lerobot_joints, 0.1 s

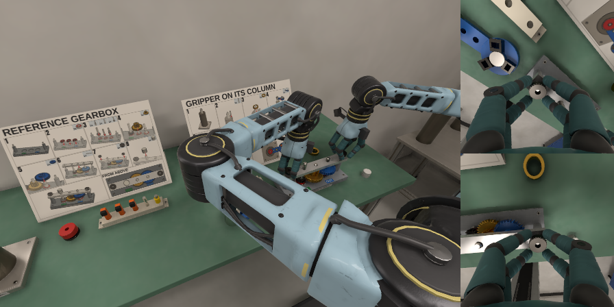R joints 70 43 -73 110 -103 97 -21, 438 -147 105, -1 0 -100, -10 -100 0, 15, tips 18 -15 131, 19 16 131, -19 16 131, -19 -16 131. L joints 84 30 -90 103 -96 88 23, 439 66 105, 0 -1 -100, 65 -76 1, 15, tips 19 16 131, 19 -15 131, -19 -16 131, -19 16 131. Torso joints 655. Base. Camera 71 406 588, 70 -27 -66, -38 -93 -3
{"right_j1.pos": 69.6, "right_j2.pos": 43.4, "right_j3.pos": -73.3, "right_j4.pos": 109.9, "right_j5.pos": -103.1, "right_j6.pos": 97.4, "right_j7.pos": -20.9, "right_grip.pos": 13, "right_thumb_x.pos": 18.4, "right_thumb_y.pos": -15.4, "right_thumb_z.pos": 130.9, "right_index_x.pos": 18.6, "right_index_y.pos": 15.9, "right_index_z.pos": 130.7, "right_middle_x.pos": -18.6, "right_middle_y.pos": 15.9, "right_middle_z.pos": 130.9, "right_ring_x.pos": -18.6, "right_ring_y.pos": -15.8, "right_ring_z.pos": 130.9, "left_j1.pos": 84.2, "left_j2.pos": 30.3, "left_j3.pos": -89.9, "left_j4.pos": 103.1, "left_j5.pos": -95.6, "left_j6.pos": 87.9, "left_j7.pos": 23.2, "left_grip.pos": 13, "left_thumb_x.pos": 18.7, "left_thumb_y.pos": 15.8, "left_thumb_z.pos": 131.0, "left_index_x.pos": 18.6, "left_index_y.pos": -15.3, "left_index_z.pos": 131.0, "left_middle_x.pos": -18.6, "left_middle_y.pos": -15.5, "left_middle_z.pos": 131.3, "left_ring_x.pos": -18.6, "left_ring_y.pos": 15.8, "left_ring_z.pos": 130.9, "t1.pos": 655.3, "forward.pos": 0.0, "left.pos": 0.0, "turn_left.pos": 0.0}

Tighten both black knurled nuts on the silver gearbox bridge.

{"right_j1.pos": 71.2, "right_j2.pos": 44.0, "right_j3.pos": -75.2, "right_j4.pos": 110.2, "right_j5.pos": -102.3, "right_j6.pos": 95.8, "right_j7.pos": -57.6, "right_grip.pos": 14, "right_thumb_x.pos": 18.4, "right_thumb_y.pos": -15.3, "right_thumb_z.pos": 131.0, "right_index_x.pos": 18.6, "right_index_y.pos": 15.7, "right_index_z.pos": 130.7, "right_middle_x.pos": -18.6, "right_middle_y.pos": 15.7, "right_middle_z.pos": 130.9, "right_ring_x.pos": -18.6, "right_ring_y.pos": -16.2, "right_ring_z.pos": 130.6, "left_j1.pos": 83.5, "left_j2.pos": 30.1, "left_j3.pos": -89.4, "left_j4.pos": 102.6, "left_j5.pos": -95.9, "left_j6.pos": 88.6, "left_j7.pos": 60.0, "left_grip.pos": 13, "left_thumb_x.pos": 18.7, "left_thumb_y.pos": 15.6, "left_thumb_z.pos": 131.0, "left_index_x.pos": 18.6, "left_index_y.pos": -15.9, "left_index_z.pos": 131.0, "left_middle_x.pos": -18.6, "left_middle_y.pos": -15.3, "left_middle_z.pos": 131.2, "left_ring_x.pos": -18.6, "left_ring_y.pos": 15.7, "left_ring_z.pos": 131.0, "t1.pos": 656.3, "forward.pos": 0.1, "left.pos": 0.2, "turn_left.pos": 0.0}
